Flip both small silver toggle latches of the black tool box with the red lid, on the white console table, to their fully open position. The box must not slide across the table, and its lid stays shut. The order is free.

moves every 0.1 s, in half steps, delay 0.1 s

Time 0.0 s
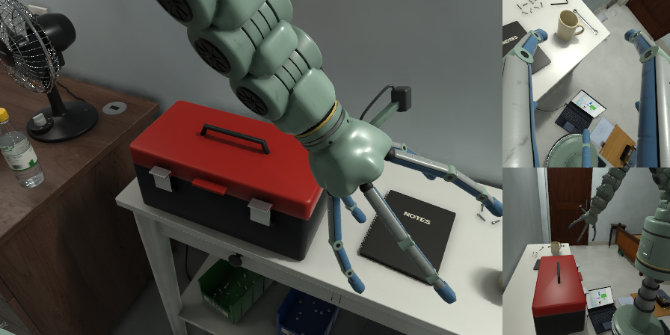C541 R550601337565576489458524412182t500400692i595469692m559581692r441581692l405469692e477495336

hold
Rt500511505i495502503m497495503r503495503l505502503
Rt500553514i474508510m484478510r516478510l526508510
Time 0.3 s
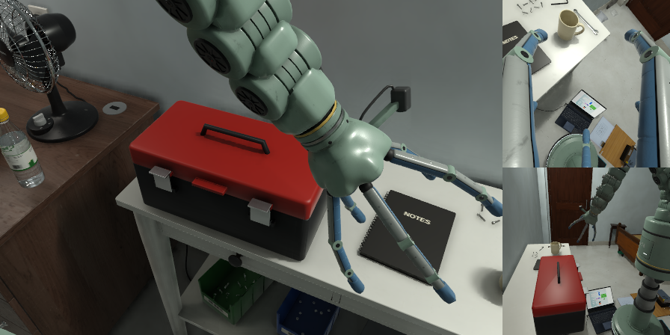C541 R550601337565576489458524412182t500400692i595469692m559581692r441581692l405469692e477495337

Rt500598509i444518514m465452514r535452514l556518514
Rt500627483i429523509m458443510r541443510l571523509
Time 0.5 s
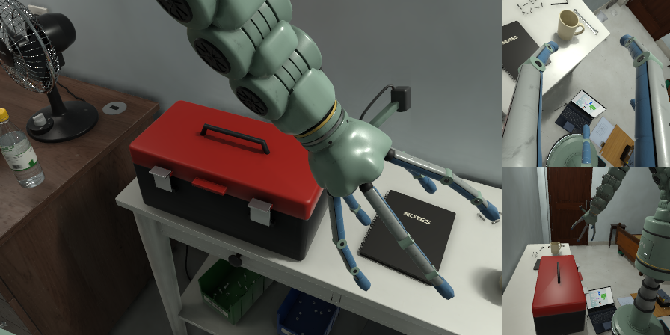C541 R550601337565576489458524412142t500435703i580474698m549568698r451568698l420474698e477495336

Rt500613457i440520502m464450502r536450502l560520502
Rt500564465i467511499m479472499r521472499l533511499
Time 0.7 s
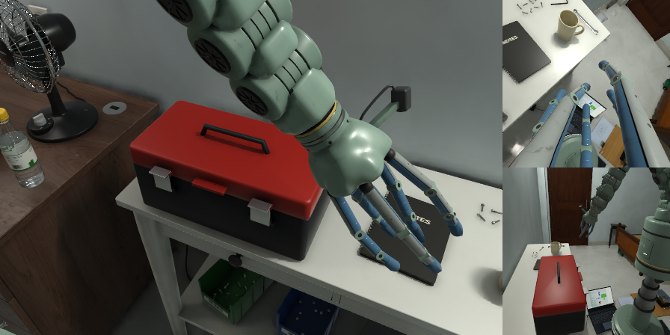C541 R550601337565576489458524412051t500543684i523493705m515521706r484521706l477493705e477495336

Rt500516490i493502500m495493500r505493500l507502500
Rt500496504i501500499m500500499r500500499l499500499
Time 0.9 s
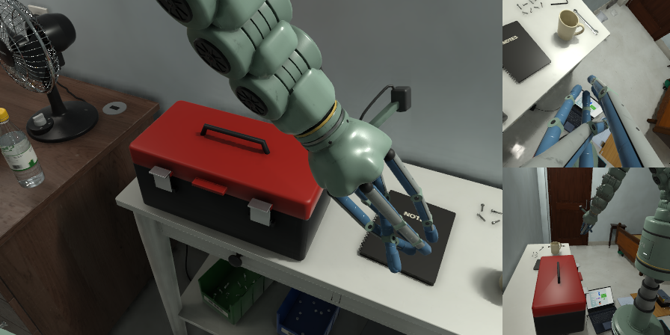C541 R550601337565576489458524412050t500565667i513496705m508512705r492512705l487496705e477495336

Rt500482512i491503487m494491487r506491487l509503487
Rt500460519i495502462m496495462r504495462l505502462
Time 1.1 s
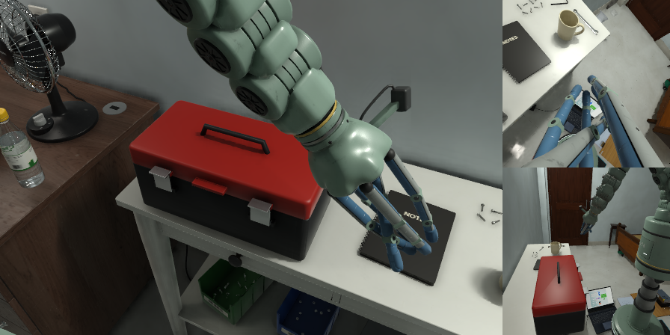C541 R550601337565576489458524412039t500556675i510497702m506508702r494508702l490497702e477495336

Rt500448519i502499439m501502438r499501438l498499439
Rt500462510i506498447m503504446r497504446l494498447
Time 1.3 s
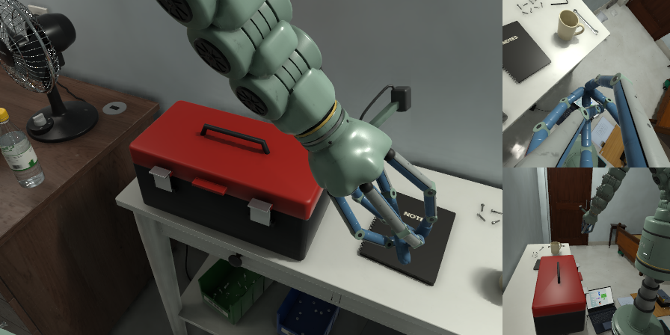C541 R550601337565576489458524412020t500533687i506498680m505506681r495506681l494498680e477495336

Rt500473508i508498471m503504467r497504467l492497471
Rt500470516i504499487m499499482r501499482l496499487
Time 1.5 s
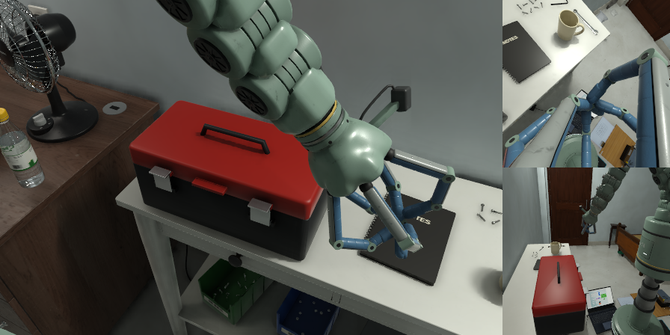C541 R550601337565576489458524412021t500522685i512496642m508511645r492512646l488496642e477495336

Rt500488503i503499494m502502494r498502494l497499494
Rt500492502m501501495r499501495
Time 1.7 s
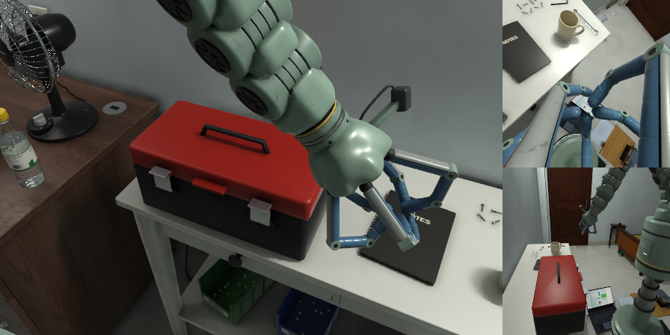C541 R550601337565576489458524412013t500509690i514496636m509512638r491512638l486495636e477495336

R493502503498494500500t500491503
R484502510498486502500t500498500
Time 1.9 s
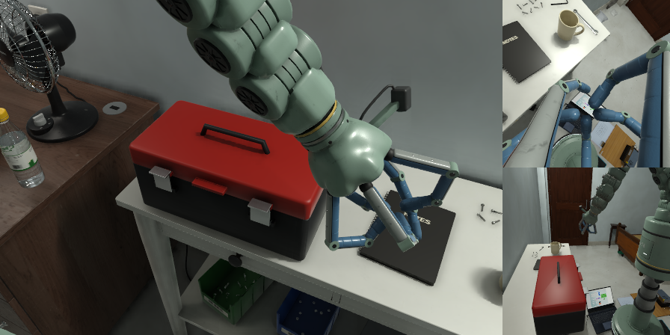C541 R550601338565576490458524412009t500501692i515495633m509513634r491513634l485495633e477495336

R473504516495478503500t500500499
R463506521493470505500
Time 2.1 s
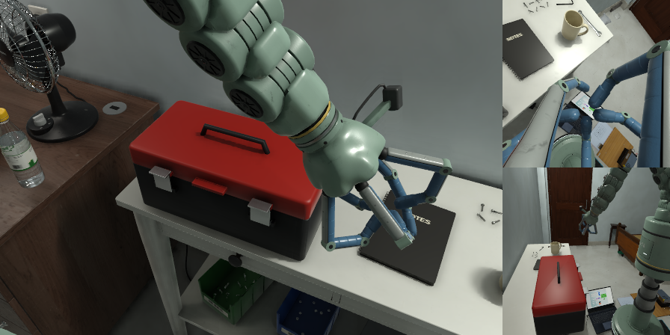C541 R548601339565576493464522409009t500499692i515495633m509513633r491513633l485495633e474495337

R460508522491466505500
R458508524493464505500
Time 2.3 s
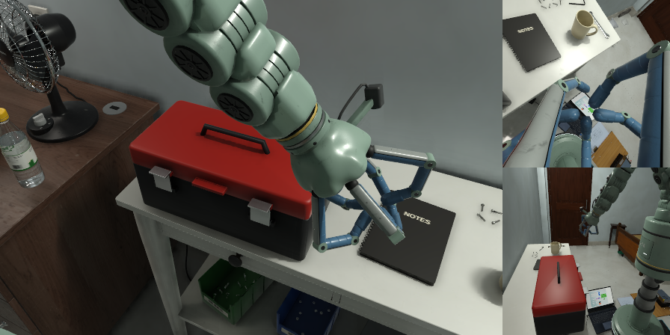C541 R544602342565576498475519405009t500500691i515495633m509513633r491513633l485495633e469496337

R458508524493464505500
R460506522491464505500
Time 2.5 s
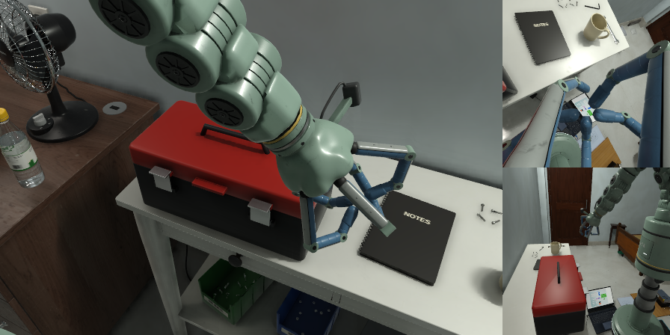C541 R538603346563577507491516402009t500500691i515495633m509513633r491513633l485495633e456500336

R460506522491464507500
R460508522491466507500
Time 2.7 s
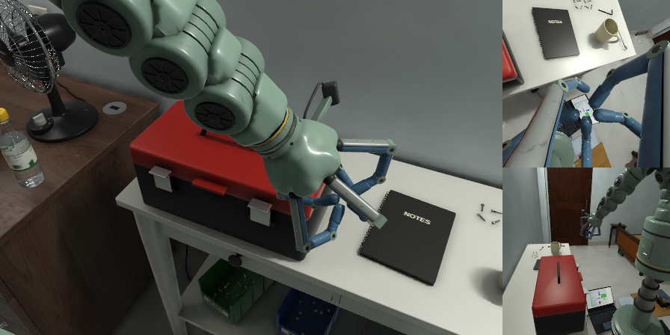C541 R534604348561579512504512401009t500500691i515495633m509513633r491513633l485495633e449505334

R460508522493466507500e462522484
R462508523493464507500e483504491
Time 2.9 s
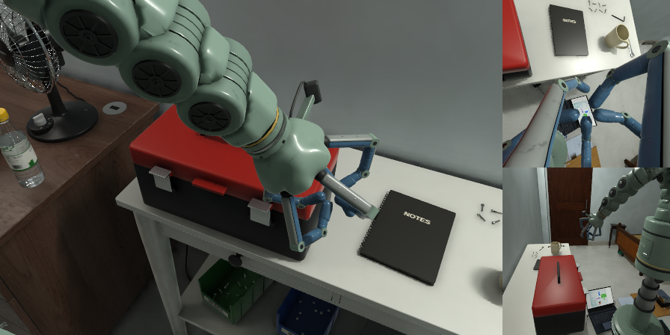C541 R530604350559580516513510401009t500500691i515495633m509513633r491513633l485495633e445507333

R464506523491464505500
R460506526491464505500
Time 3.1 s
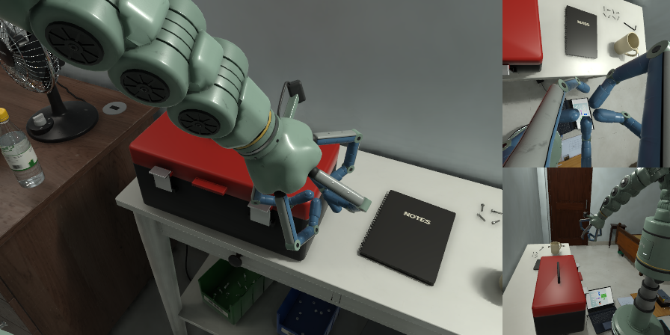C541 R525605354554581523529507405009t500500691i515495633m509513633r491513633l485495633e442509331

R462506527491464505500
R462508527493464507500
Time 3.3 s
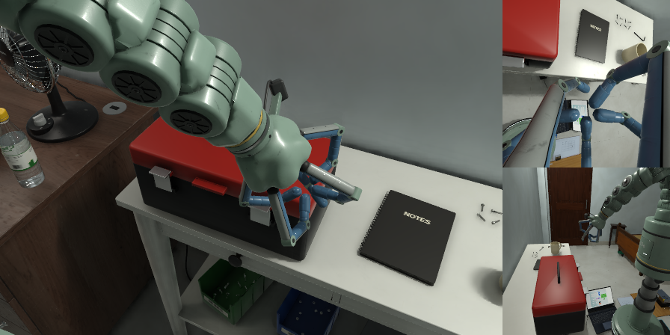C541 R520606357549583527541505409009t500500691i515495633m509513633r491513633l485495633e440509331

R462508525493464507500
R462506525491464505500
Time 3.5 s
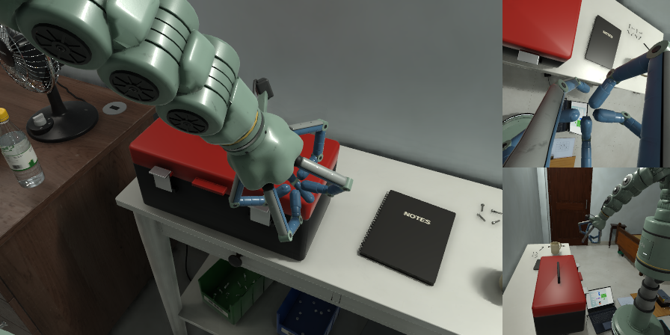C541 R517607359545584530550504413009t500500691i515495633m509513633r491513633l485495633e440508331

R464506525491466505500e511484506
R464506525493466505500e517480507
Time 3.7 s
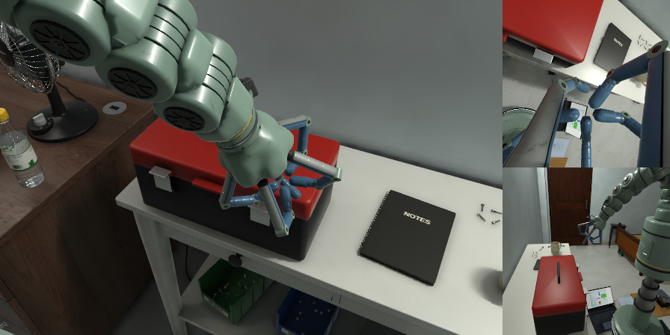C541 R513607362540586532561502421009t500500691i515495633m509513633r491513633l485495633e440507331

R464506527493464505500e519482507
R463506529493464505500
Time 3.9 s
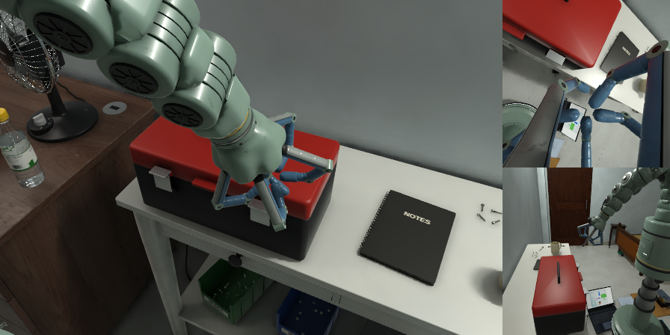C541 R508608365534587535570501429009t500500691i515495633m509513633r491513633l485495633e442505331

R463506529493464505500e523482508
R462506527493464505500e533472511
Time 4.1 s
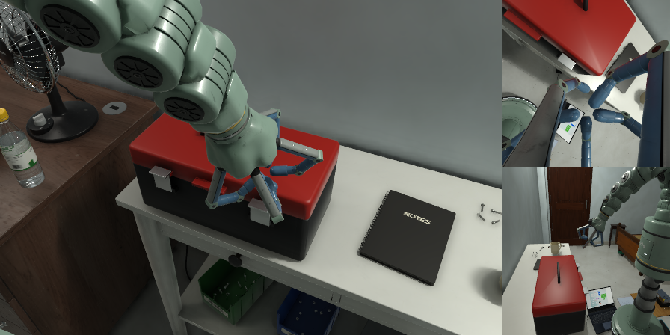C541 R503609369527589537581500442009t500500691i515495633m509513633r491513633l485495633e445503332

R466506523493468505500
R473504520493474505500
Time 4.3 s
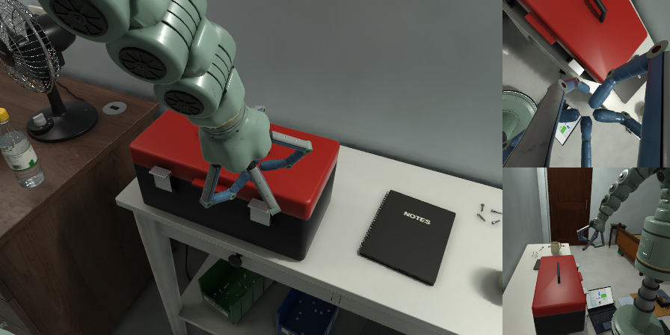C541 R500610371522590537586499449009t500500691i515495633m509513633r491513633l485495633e446501333

R482502513497482504500
R493500505500492502500
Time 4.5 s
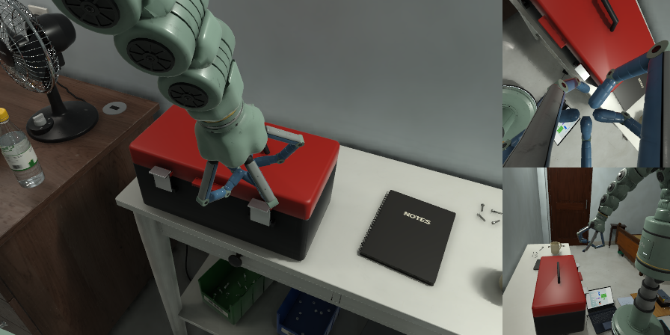C541 R497610373518591537590499457009t500500691i515495633m509513633r491513633l485495633e448500334

hold
hold
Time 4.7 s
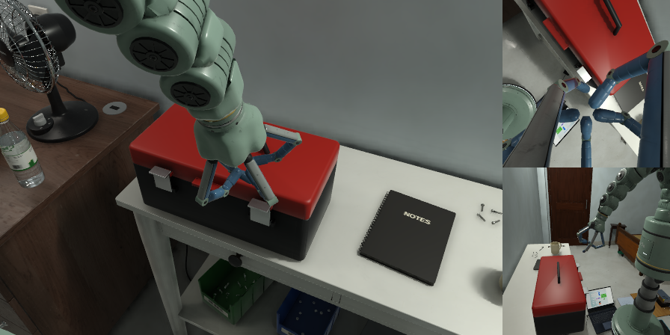C541 R496610373517591537591500459009t500500691i515495633m509513633r491513633l485495633e448500334

R502504500500502500500
R504518503501510504500
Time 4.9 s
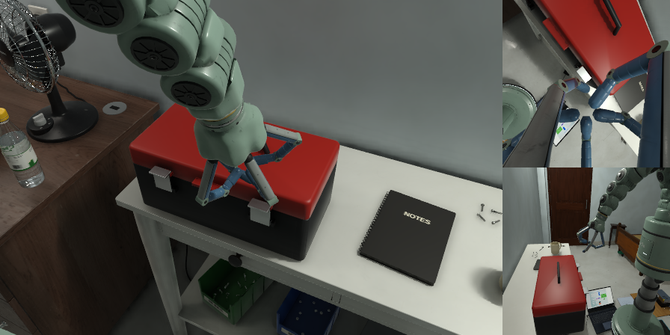C541 R496610373517591537591500459009t500500691i515495633m509513633r491513633l485495633e448500333

R505534507505520509500
R508546513506528511500
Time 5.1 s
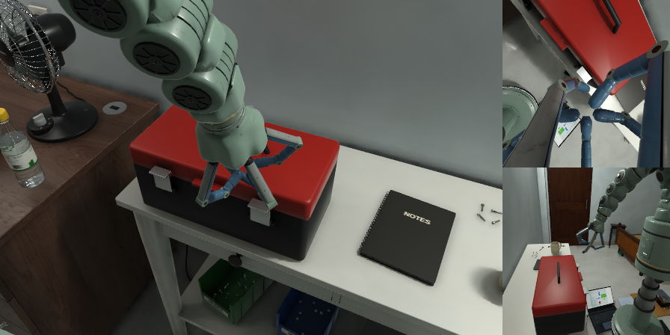C541 R497614374517591537588503452009t500500691i515495633m509513633r491513633l485495633e451502335

R509550518506530511500
R511548520506530511500e529536521
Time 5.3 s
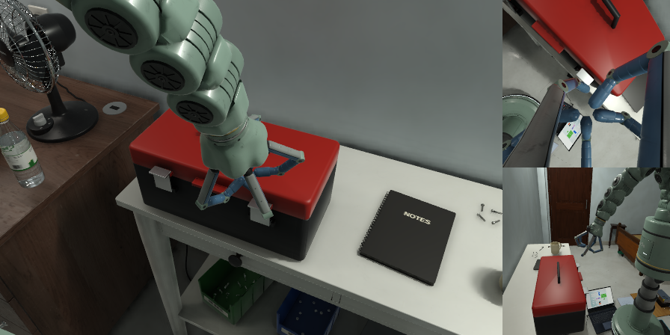C541 R498618375517591537583507445009t500500691i515495633m509513633r491513633l485495633e453504336

R507550521504526511500e526536516
R507544519503516507500e522536513
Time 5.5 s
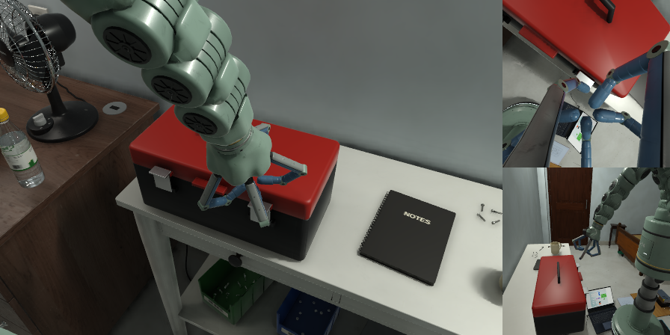C541 R499623378517592537577511437009t500500691i515495633m509513633r491513633l485495633e457507339

R508540515
R502528512502502500500
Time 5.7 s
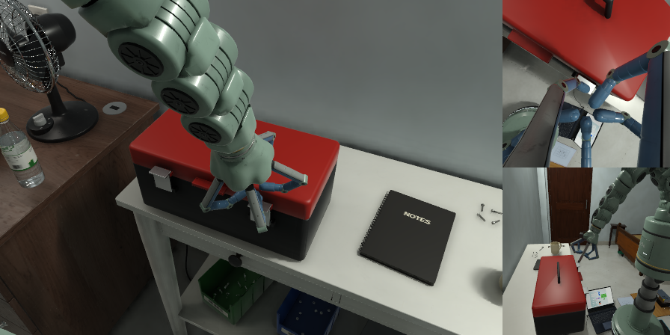C541 R500628379517592536573513433009t500500691i515495633m509513633r491513633l485495633e460511340

R499518504
R495512491
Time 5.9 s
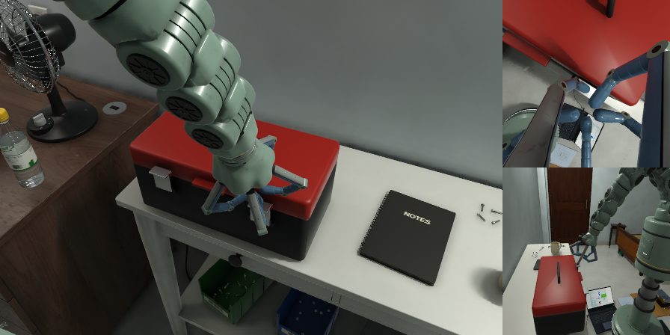C541 R500631381517592536573513433009t500501690i515495633m509513633r491513633l485495633e461514341

R495510481e481512493
R491514476t500498502e482512495
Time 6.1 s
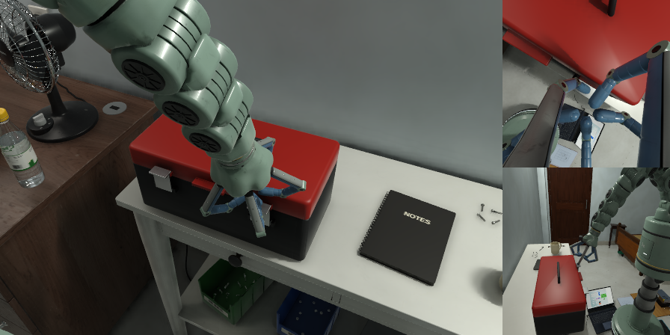C541 R499631379517591537573513433009t500501690i515495633m509513633r491513633l485495633e460515341

R491512478t500498502e482516495
R496502487e490500499
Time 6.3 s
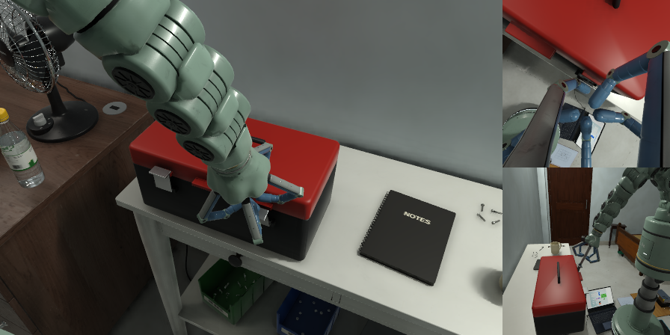C541 R498632376517591537573514433009t500501691i515495633m509513633r491513633l485495633e457517339

R500490500t500498502
R506484513t500499500
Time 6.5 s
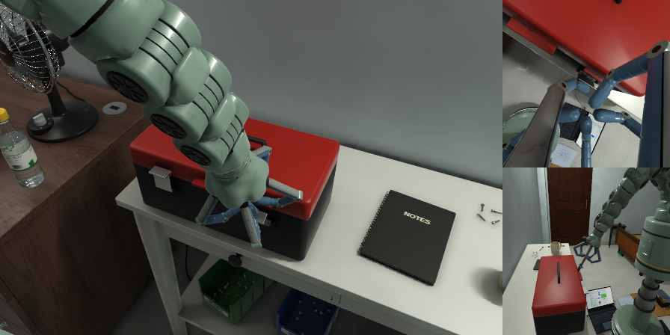C541 R498632376517591537573513433009t500500692i515495633m509513633r491513633l485495633e456516339

R511486520500500500500t500501499
R513496522
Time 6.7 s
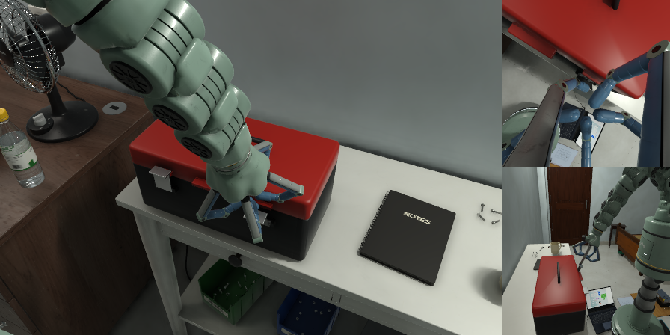C541 R498630377517591537573513433009t500499692i515495633m509513633r491513633l485495633e458514340

R509508520
R501518506
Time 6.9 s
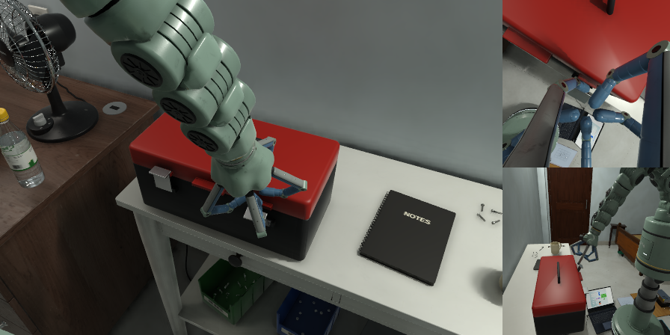C541 R500630380517592537573513433009t500500692i515495633m509513633r491513633l485495633e461513341

R494528489
R489534476
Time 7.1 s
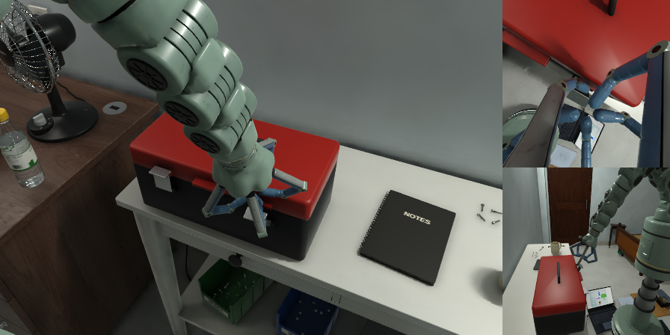C541 R500633380517591537573513433009t500500691i515495633m509513633r491513633l485495633e462514342

R488538474e479544491
R491536478e491534495
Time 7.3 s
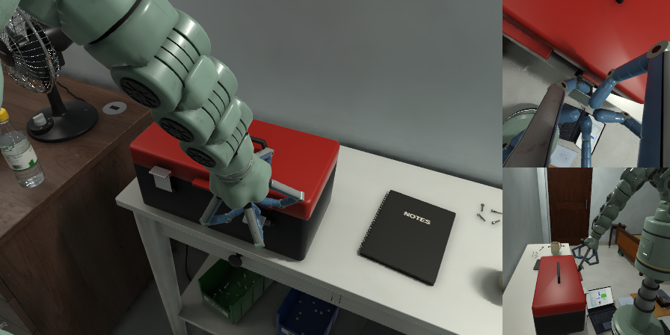C541 R498636377517591537573513433009t500500691i515495633m509513633r491513633l485495633e460518341

R494532487e500526500
R497524493e502518500
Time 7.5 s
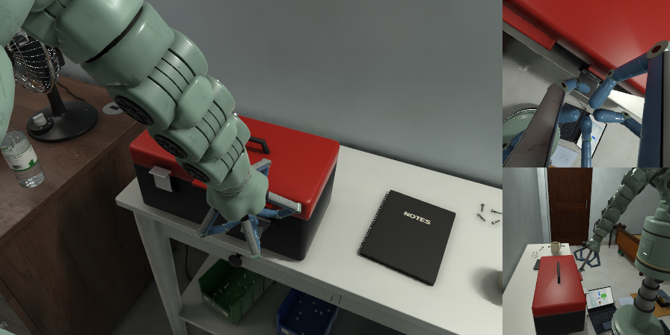C541 R497641375517591537573513433009t500500691i515495633m509513633r491513633l485495633e458524340

R498518498
R498510498
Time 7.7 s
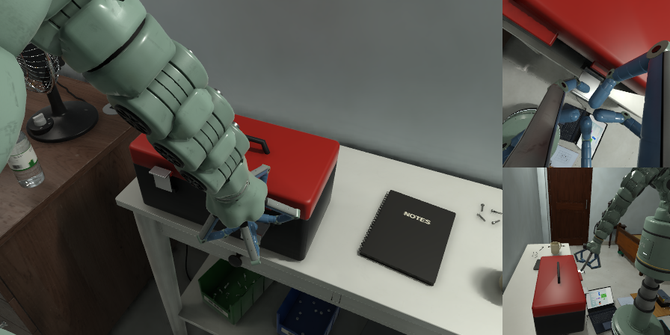C541 R497642375517591537573513433009t500500691i515495633m509513633r491513633l485495633e458525340

Rt500499501
hold
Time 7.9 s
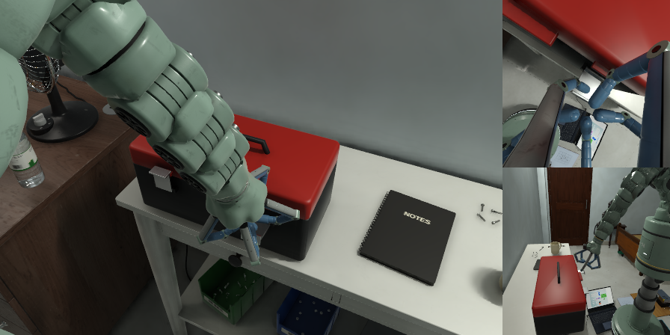C541 R497643375517591537573514433009t500501691i515495633m509513633r491513633l485495633e458525340

hold
R501494496
R499480496
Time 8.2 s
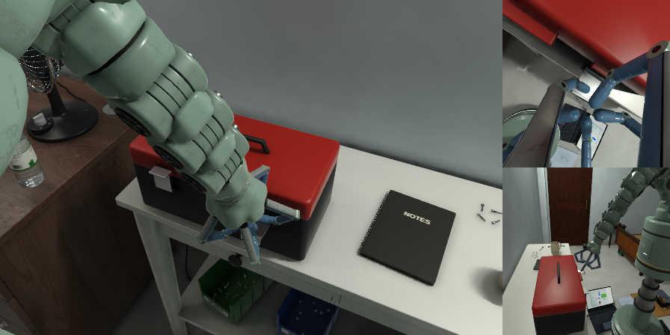C541 R497643375517591537573514433009t500501691i515495633m509513633r491513633l485495633e458525340

R492460501
R483444506500498500500
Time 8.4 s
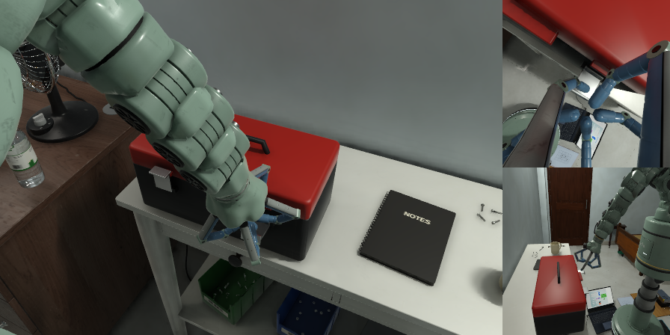C541 R497640374517591537573513433009t500500692i515495633m509513633r491513633l485495633e457522340

R459444516500492500500
R433454526500488500500
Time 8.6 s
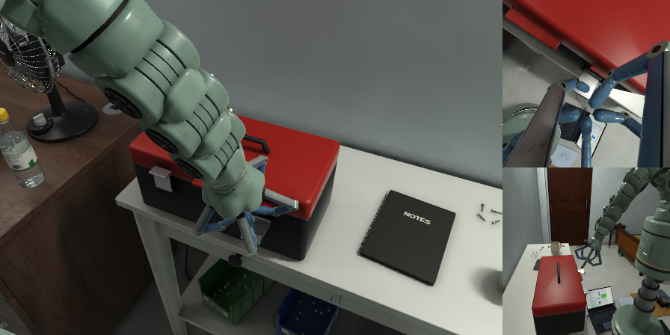C541 R496635375517591537573514433009t500500692i515495633m509513633r491513633l485495633e455519340

R418460536500484498500
R413462540500484498500
